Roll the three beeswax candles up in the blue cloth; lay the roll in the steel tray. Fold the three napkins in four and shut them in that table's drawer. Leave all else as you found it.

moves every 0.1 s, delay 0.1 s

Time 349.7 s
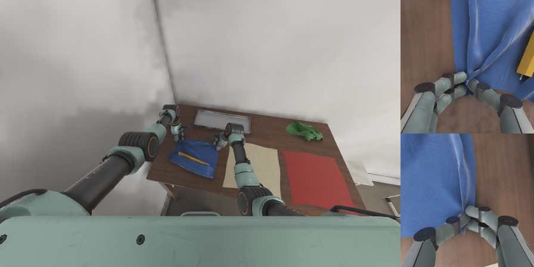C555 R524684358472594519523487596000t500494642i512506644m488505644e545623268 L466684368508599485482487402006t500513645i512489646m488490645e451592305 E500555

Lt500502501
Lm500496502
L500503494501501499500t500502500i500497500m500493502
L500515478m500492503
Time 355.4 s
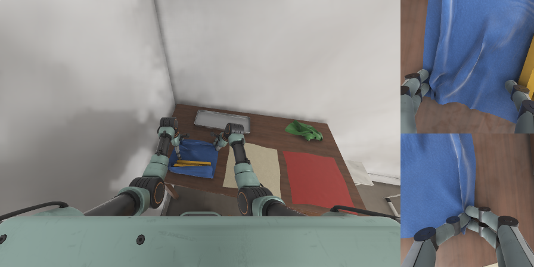C554 R524684359472594519523487596000t500494642i512506644m488505644e545623268 L467684354511599499505498400119t500568646i512432647m488431647e454619276 E500555

L498500501496503500500t500498499i500503499m500505500
L498500501497504500500t500497500i500504500m500507501
L498500501497504500500t500497500i500505500m500507501
L498501501497504500500t500497500i500505500m500507501
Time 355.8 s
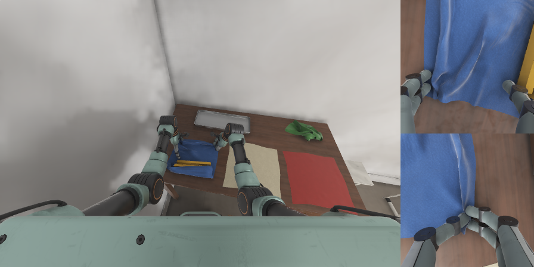C554 R524684359472594519523487596000t500494642i512506644m488505644e546623268 L466683355510599495500495400112t500565646i512437647m488434646e454617279 E500555

L498501501498504499500t500496500i500505500m500507501
L498501501499504499500i500505500m500507501
L499502501498504500500t500493500i500505500m500507501
L499501501498504500500t500497500i500505500m500507501
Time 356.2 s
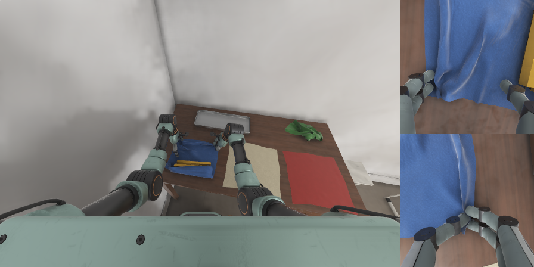C554 R524684359472594519523487596000t500494642i512506644m488505644e545623268 L465683356510599494494495400102t500560646i512443647m488439646e453616282 E500555

L499501501498504500500t500494500i500505500m500507501
L499502501498503500500t500494500i500505500m500507501
L499502501498503500500t500494500i500505500m500507501
L499501501498504499500t500494500i500505500m500507501
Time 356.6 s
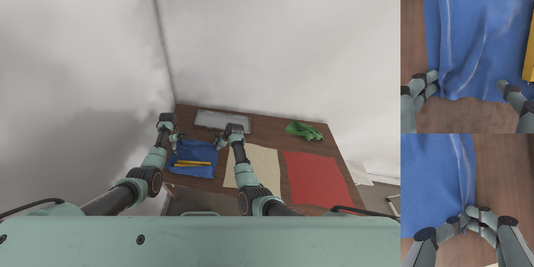C554 R524684359472594519523487596000t500494642i512506644m488505644e545623268 L465683358510599493490494401089t500553646i512449647m488444646e452614284 E500555

L499501501498504499500i500505500m500507501
L500502501498504500500t500495500i500504500
L500501501498504500500t500496500i500505500m500510500
L500501500498504500500t500494500i500505500m500506500
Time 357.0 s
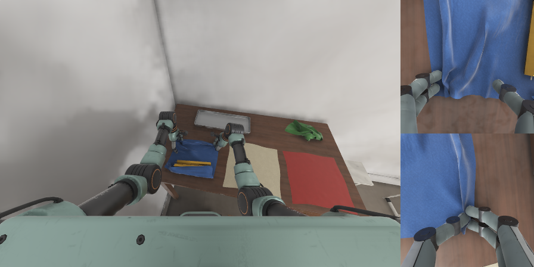C554 R524684359472594519523487596000t500494642i512506644m488505644e546623268 L464683359509599491484493402078t500548646i512454647m488450646e452613286 E500555

L500501500498503500500i500505500m500506500
L500501501t500494500i500505500m500506501
L500501501499501500500i500505500m500506501
L500502501500501500500t500496500i500505500m500506501
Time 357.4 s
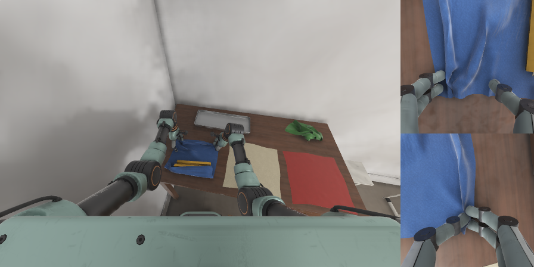C554 R524684358472594519523487596000t500494642i512506644m488505644e545623268 L464683360509599490481492402066t500541646i512460647m488456646e452611288 E500555

L501502500501500499500t500496500i500505500m500510501
L501502500501500499500t500495500i500505500m500505500
L500502500502500499500t500495500i500505500m500509500
L500501501t500495500i500505500m500505500
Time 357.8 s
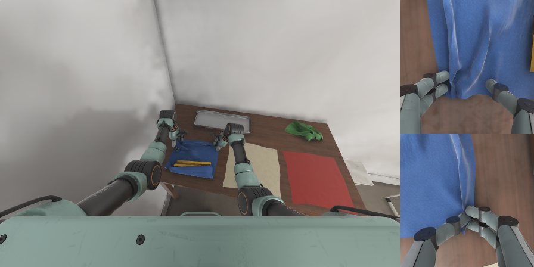C554 R524684358472594519523487596000t500494642i512506644m488505644e545623268 L465683361510599493480495402054t500536646i512466647m488463646e451612287 E500555

L500501501501500500500t500495500i500505500m500505500
L500501501501500500500t500495500i500505500m500505500
L501501501501500500500t500495500i500505500m500505501
L501501501t500495500i500505500
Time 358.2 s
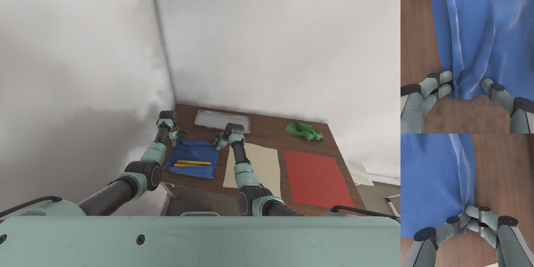C554 R524684358472594519523487596000t500494642i512506644m488505644e545623268 L465684363510599495480497402042t500530646i512472647m488469646e452612287 E500555

L500500501501500500500t500494500i500505500m500508501
L500501501t500495500i500505500m500505500
L501501502501499499500t500494500i500505500m500505500
L501501501i500505500m500505500
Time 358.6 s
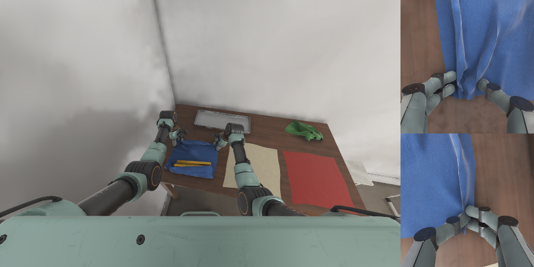C554 R524684358472594519523487596000t500494642i512506644m488505644e545623268 L465684364510599497481499402030t500523646i512478647m488475646e452612288 E500555

L500501501501500500500t500494500i500505500m500505500
L501501502i500505500
Lt500494500i500505500m500504500
L501500501501500499500i500505500m500504501
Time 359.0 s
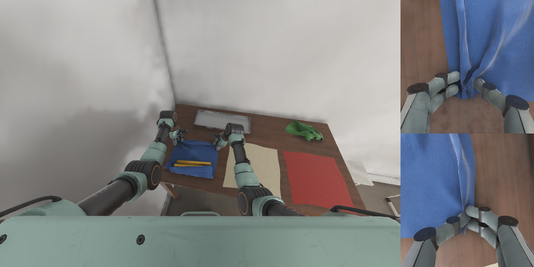C554 R524684358472594519523487596000t500494642i512506644m488505644e545623268 L465684365510599498481500402019t500517646i512483647m488480646e452611288 E500555

L501501502t500494500i500505500m500508501
L500501502i500505500m500504501
L500501501500500500500t500494500i500505500m500504500
L500501501501500500500t500494499i500505500m500505500
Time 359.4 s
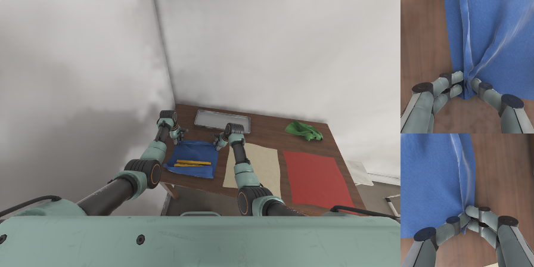C554 R524684359472594519523487596000t500494642i512506644m488505644e545623268 L466684366511599499481501402008t500512646i512489647m488486646e451611289 E500555

L500501502t500494499i500505500
L500500501501500500500t500494499i500505500m500504500
L500500500t500494500i500506500m500504501
Li500506500m500504501
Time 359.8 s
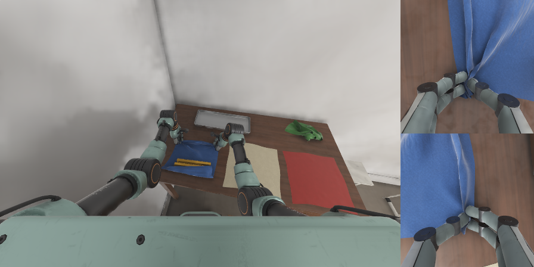C554 R524684358472594519523487596000t500494642i512506644m488505644e545623268 L466684367511599500481503402000t500508646i512493647m488490646e452611289 E500555

L500501499i500507499m500505500
Lt500498498m500507499
Lt500498498i500504498m500507499
Lt500496498i500504498m500505499
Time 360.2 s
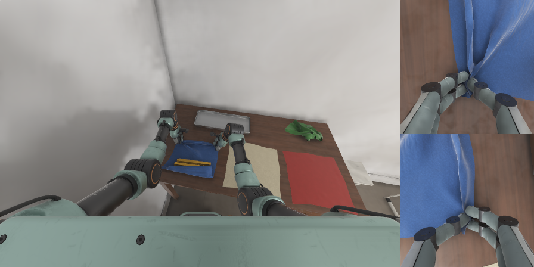C554 R524684359472594519523487596000t500494642i512506644m488505644e545623268 L466684367511599501481503402000t500509647i512495648m488495647e451611289 E500555

Lt500488495i500508496m500505497
Lt500482492i500513494m500509495
R500500498499499500500 L500500498t500479489i500516492m500512493
R500498498499498501500 L500497498
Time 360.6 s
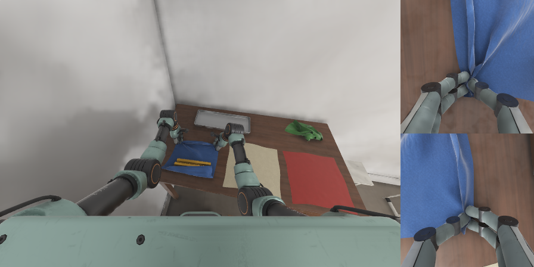C554 R524684359472594519523487596000t500495642i512506644m488506644e545623268 L466684367511599501481503402000t500508647i512495648m488495647e452611289 E500555

R500496498500498502500t500510496 L500495498t500480490
R501494498 L500493499m500512494
R500493498500498502500t500505498i500496499m500496499 L500492498
R500492498500498502500t500502500i500499500m500498500 L500492497t500485493i500512494m500509496
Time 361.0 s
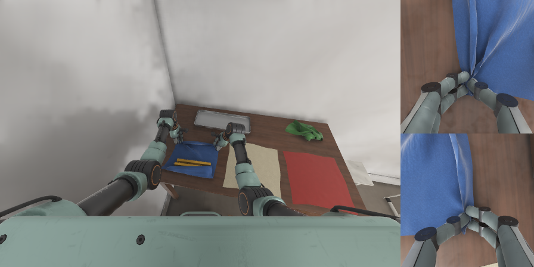C555 R524682357470594518521488597000t500495643i512506645m488506645e546623267 L466682366511599500481503402000t500508646i512495648m488495646e452612287 E500555

R500492498501498502500i500498500 L500493497t500489496i500509497m500506498
R500493497m500497499 L499493498i500509496
R500493497499499502500t500503499i500497499 L499492497500500499500
R499492497m500496499 L499492497t500489495m500506497
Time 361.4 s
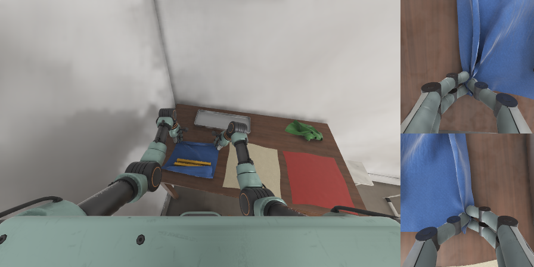C555 R524679357467593517519488598000t500495644i512507645m488507646e547623267 L466679365511599501481503402000t500508647i512495648m488495647e452613286 E500555

R499492496499500502500 L499492496501500499500
R499492494499500502500 L499492494
R500491493499500502500 L499492493500500498500
R500491493498500502500t500504498i500496499 L499491494
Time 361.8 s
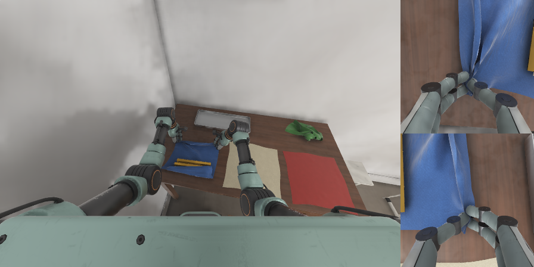C555 R524676355464592515519491598000t500494644i512506645m488506646e548624266 L465675363514599501481504402000t500508647i512495648m488494647e452615283 E500555

R499492493 L498492494500500499500
R499492493499500501500 L498492493
R499492493499500502500 L499492493500500499500
R500492493 L499493494
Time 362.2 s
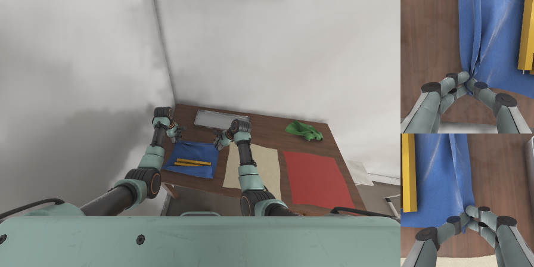C555 R524673352462592514519493598000t500494644i512506646m488506646e548624264 L465672361515599501481504402000t500508647i512495648m488494647e451616280 E500555

R499493493499500501500m500496498 L499493494500500499500
R499493494499499501500 L499493494
R499494495499499502500 L499494495
R500496496 L499496496500500499500
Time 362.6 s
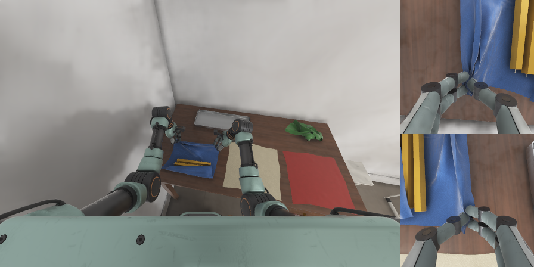C555 R523670350460591512518495598000t500494644i512506646m488506646e548625263 L464670359516599501481504402000t500508647i512495648m488494647e451618279 E500555

R500497497
hold
hold
L500498499
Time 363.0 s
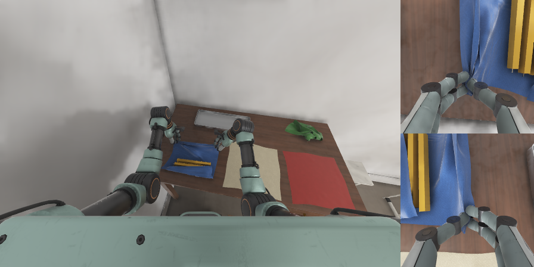C555 R523669349459591512518495598000t500494644i512506646m488506646e548625263 L464669359517599501481505402000t500508647i512495648m488494647e451618278 E500555

hold
hold
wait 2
B497501500
B487503500
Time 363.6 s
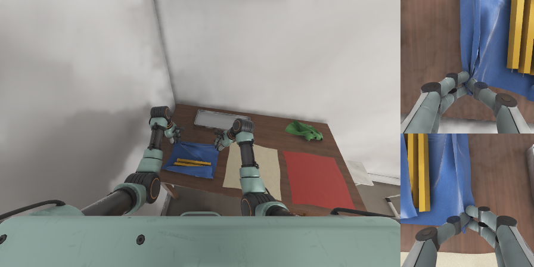C555 R523669349459591512518496598000t500494644i512506646m488506646e548625262 L464669358517599501481504402000t500508647i512495648m488494647e451618278 E500555

B473505500
L499497495501500500500 B459508500
B450510500
B445511500
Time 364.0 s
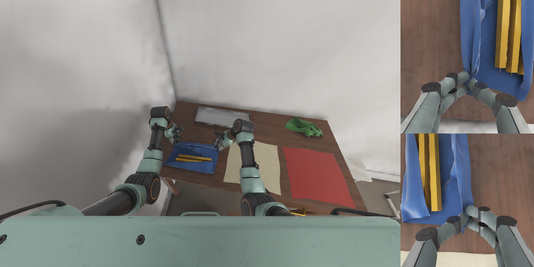C555 R523669348459591511518496598000t500494644i512506646m488506646e547625257 L464669357517599501481504402000t500508647i512495648m488494647e450618272 E500555

B446511500
B452510500
B463508500
B476505500
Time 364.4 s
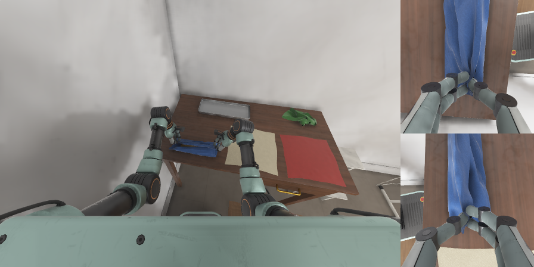C554 R523669350459591512518495598000t500494644i512506646m488506646e548625263 L464669360517599502481505402000t500508647i512495648m488494647e451618279 E500555

B491502500
hold
hold
hold
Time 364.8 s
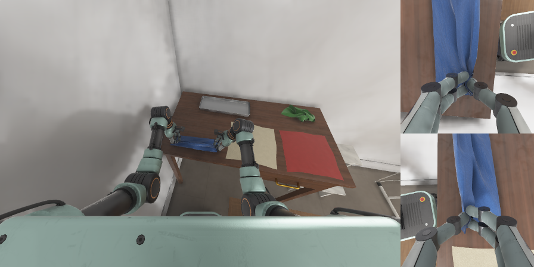C555 R523669349459591512518496598000t500494644i512506646m488506646e548625263 L464669359517599502481505402000t500508647i512495648m488494647e451618278 E500555

hold
hold
hold
hold
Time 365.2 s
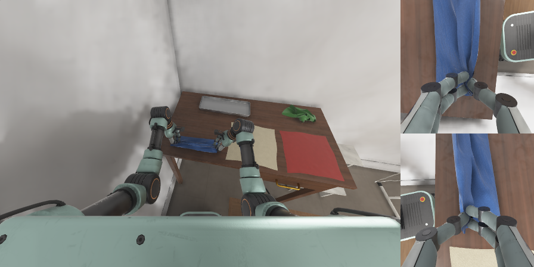C554 R523669349459591512518495598000t500494644i512506646m488506646e548625263 L464669359517599502481505402000t500508647i512495648m488494647e451618279 E500555

hold
hold
hold
R500500496502500501500 L500500496502500500500
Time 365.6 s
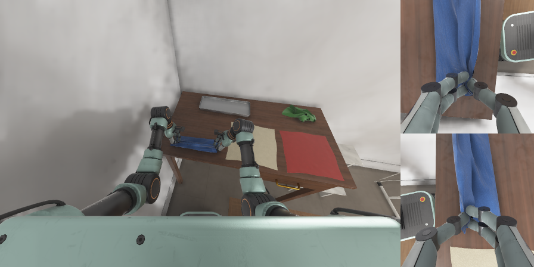C555 R523669349459591512518496598000t500494644i512506646m488506646e548625263 L464669359517599502481505402000t500508647i512495648m488494647e451618278 E500555

R499502493504500502500 L499502494504500500500
R499504491505500502500 L499504493505500499500
R499504492506499502500 L499504492505500499500
R499504492506499503500 L499505492506500500500
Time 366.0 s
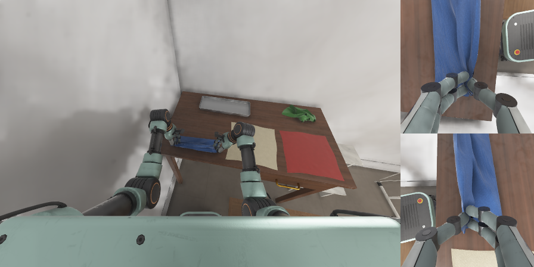C555 R523671347457588518518489598000t500494644i512506646m488506646e548627257 L464671357518598508482512402000t500508647i512495648m488494647e451621272 E500555

R499505491506500503500 L499506492506500500500
R499505491507500503500 L499505492506500499500
R499505491507499503500 L499505493506500499500
R499505493506499503500 L499506494506500500500
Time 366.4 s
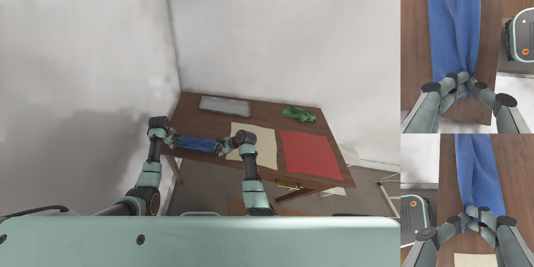C555 R522673343452584526518480596000t500494644i512506646m488506646e550628249 L463674354518597517482521404000t500508647i512495648m488494647e451624264 E500555

R499505494506500503500 L499506494506500500500
R500505495505500501500 L499505495505500500500
R500505496503500500500 L499505496504500499500
R499505497503500501500 L499506496503500499500
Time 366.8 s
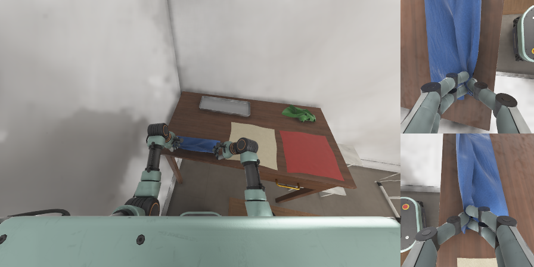C554 R522676342450581532518474595000t500494644i512506646m488506646e550629244 L463676352519595525482528406000t500508647i512495648m488494647e451626259 E500555

R499506496503500501500 L499507496503500500500
R500506496503500500500 L499506497503500500500
R500506496503499500500 L500506497503500499500
R499506497 L499506497503500499500
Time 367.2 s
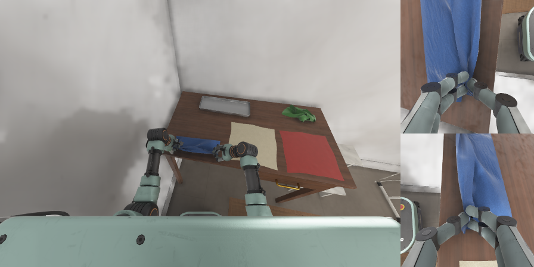C554 R522679341450579535518470594000t500494644i512506646m488506646e551629241 L463680351520594529482532407000t500508647i512495648m488494647e451627255 E500555

R500506497502500500500 L499506497503500499500
R500505497503500500500 L500505497503500500500
R500505497503500500500 L500505497502500500500
R499504498 L500504498502500500500
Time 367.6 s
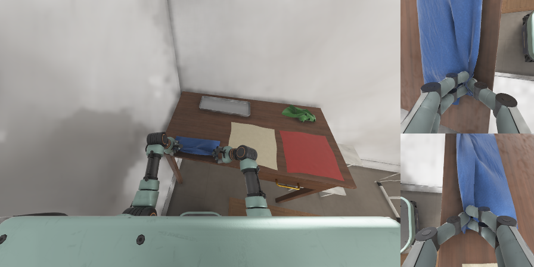C554 R522682340449578537518467593000t500494644i512506646m488506646e551629239 L463682351520592532482536408000t500508647i512495648m488494647e450628252 E500555

R499503498501500501500 L499504498
L500502498501500499500
R500500499501500500500 Lt500489495i500510496m500507497
L500501499500500500500t500487494i500512495m500508496
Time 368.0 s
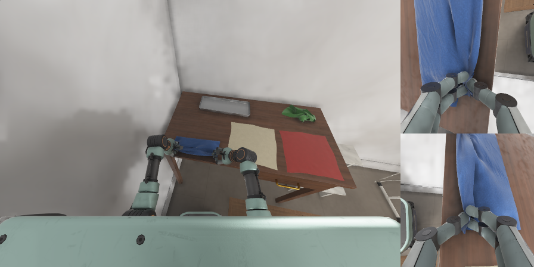C554 R521683340449577538518466592000t500494644i512506646m488506646e551629238 L463683351521592534483538409000t500507646i512494648m488494647e450628251 E500555

R500499499 Lt500486493i500513494m500510496
Lt500484492i500514493m500511495
Lt500483491i500516492m500512494
Lt500482491
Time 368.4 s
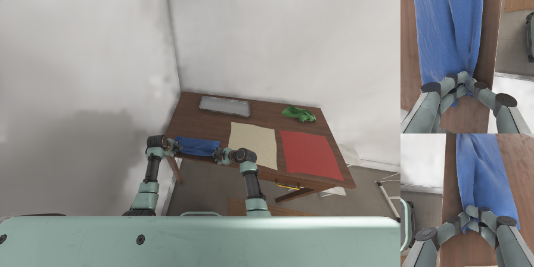C554 R521683340449577539518466592000t500494644i512506646m488506646e551629238 L463683351521592534482538409000t500507646i512494648m488494647e450628251 E500555

Rt500500499i500500499m500500499 L500500499t500489494i500509495m500507496
R500499499t500492501i500507501m500507501 L500499498t500502498i500497498m500496499
R500498498t500487502i500512501m500511501 Lt500511499i500489499m500489500
Rm500511501 L500498498t500513500i500487500m500488501
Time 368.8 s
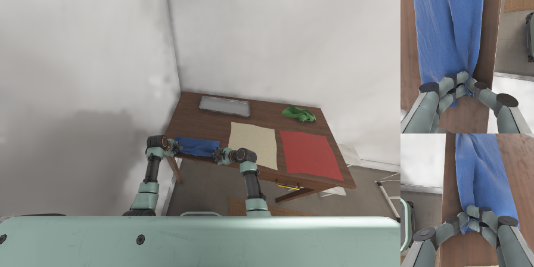C554 R521682339449577539518466592011t500485645i512513646m488513646e551629237 L463683350521592534482538409006t500511645i512489646m488488646e450628251 E500555

R499498497 L499497497t500512501i500489500m500490501
R499497497t500497500 Lt500509501i500495500m500496500
L500499497t500507501i500499500
R500498498t500496500i500504500m500504500 L500498497t500510501i500496500m500496500
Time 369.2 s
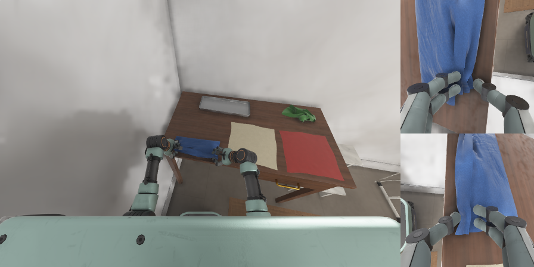C554 R521682339449577539518465592020t500481646i512518647m488518647e551629237 L462682349521592534482537409021t500520645i512482647m488482646e450628250 E500555

R500497497t500492500i500508500m500507500 L500497497t500514500i500493500m500492500
R500495496t500493500m500507500 L499496497t500514500m500493500
R500494495 L499495496t500511500
R501493495 L499493495
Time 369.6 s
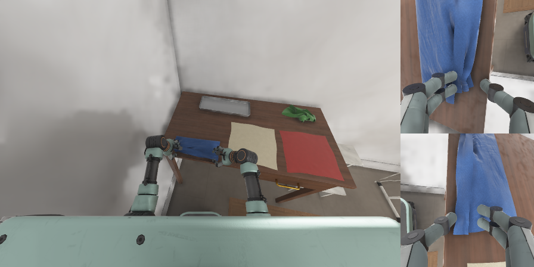C554 R521680337449577539518466592034t500474646i512525647m488525647e551629235 L462681348521592534482537409040t500533645i512475647m488475647e450628249 E500555

R502492496 L500492496t500498501
R503491498t500496500i500504500m500504500 L500492498t500502501i500492500m500492500
R503492499498500499500t500488500i500512500m500512500 L500492500498500500500t500509500i500483500m500483500
R504491500497501497500t500480500i500520500m500520500 L501492501496500500500t500516500i500479500m500479500
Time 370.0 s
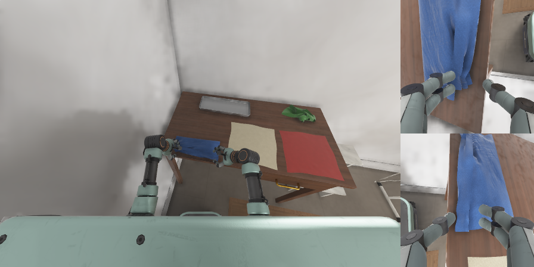C554 R522677337450578538518466593043t500469646i512529647m488529647e551629235 L462678348521592533482536409051t500536646i512468647m488468647e450628249 E500555

R505489501498501497500t500482500i500519500m500519500 L501492503495501499500m500484500
R506489501498501497500 L502491504495501499500
R507488502498501497500 L502490504495500500500
R507488503498501497500 L503490505496500500500
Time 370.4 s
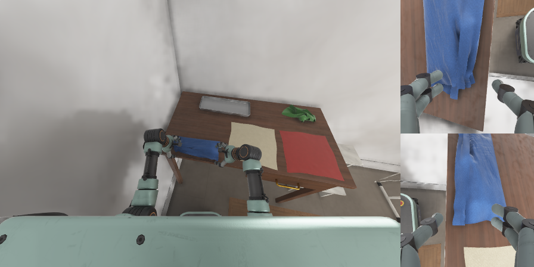C554 R525672337454581536518469593078t500452646i512547647m488547647e551629237 L463674349521594525482529406079t500549646i512453647m488453647e450627255 E500555

R508488504498501498500t500499500 L503491506496501499500i500499500
R508487504498501498500 L503491506496501499500
R508488504498500498500 L503491506497500500500
R508488504498500498500 L504490507497500500500
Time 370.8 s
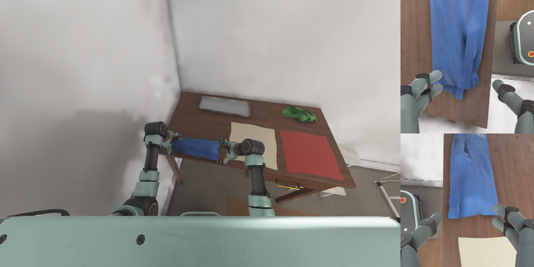C554 R529667339457584534518471594079t500451646i512548647m488548647e553629240 L464671352522595520482524405079t500549646i512452647m488453647e451625261 E500555

R508488504498501498500 L504491506497500499500
R508489503498501498500 L503491506497500499500
R507489503 L503492506497500500500
R506490503499500498500 L503493505497500500500
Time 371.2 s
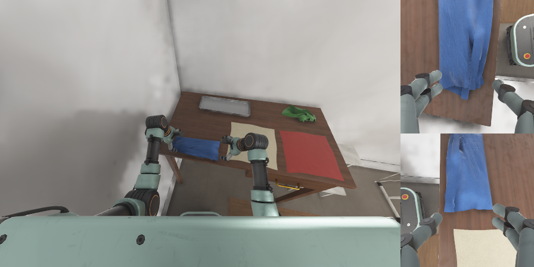C555 R532663341460586532518473595080t500451646i512548647m488548647e555629244 L466668355523596515482520404079t500549646i512452647m488453647e451623267 E500555

R506491503499500498500 L502493504498501500500
R505493502499501499500 L501495503498501500500
R503496500 L501496501
hold
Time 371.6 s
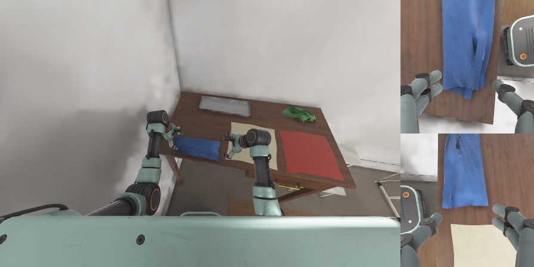C555 R534660342461587531518474595080t500451646i512548647m488548647e556629247 L467666356523597512481517403079t500549646i512452647m488453647e451622271 E500555

L500499499
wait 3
L499499499
L497499499 B500499499
L495499499500499500500 B500497498
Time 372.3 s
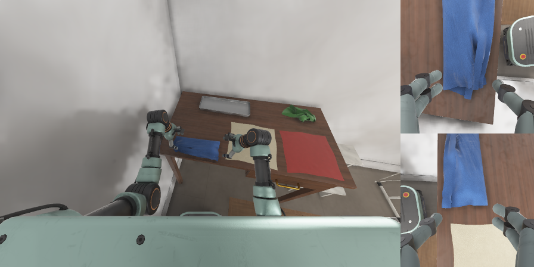C555 R534660342461587531518474595080t500451646i512548647m488548647e556629247 L466666357523597512481517403079t500549646i512452647m488453647e451622271 E500555

L493499498 B500495497
L491499498 B500494496
L489499498500499500500 B499493495
L487499498 B499492495
